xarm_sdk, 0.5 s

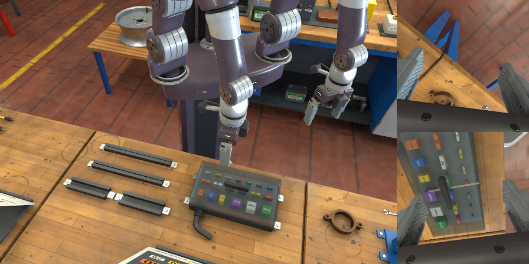R 348 -82 206, 1 0 -100, -83 55 -1, 94. L 318 253 216, 0 0 -100, 0 100 0, 94. Base. Camera 816 -320 855, -64 20 -74, 29 96 0
right.set_servo_cartesian([347.8, -82.5, 206.4, -179.4, 0.4, -123.6])
right.set_gripper_position(850)
left.set_servo_cartesian([317.7, 252.7, 216.0, -179.9, -0.2, -180.0])
left.set_gripper_position(850)
base.move(0.0, 0.0, 0.0)

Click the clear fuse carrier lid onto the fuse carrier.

right.set_servo_cartesian([317.6, -88.4, 223.1, -179.8, 0.0, -123.6])
left.set_servo_cartesian([318.0, 252.7, 215.9, -180.0, -0.1, -180.0])
